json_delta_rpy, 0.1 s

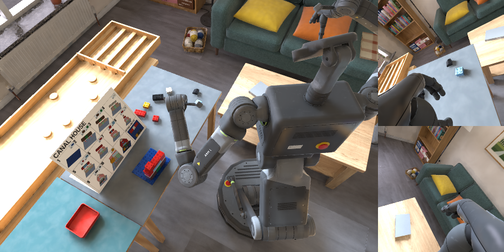R 452 -182 422, 0 0 -100, 100 0 0, 96, tips 15 -12 123, 21 106 124, 4 106 125, -13 107 122, -28 104 102. L 252 448 138, -1 0 -100, -99 13 1, 43, tips 15 -18 124, 23 -76 125, 6 -76 125, -10 -40 66, -21 -39 59. Base. Camera -509 416 1207, 53 1 -85, -5 -100 -4

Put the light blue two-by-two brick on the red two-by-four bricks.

{"left": {"position": {"x": 23.6, "y": -14.2, "z": -0.1}, "rotation": {"roll": 0.1, "pitch": 0.0, "yaw": -4.9}}}
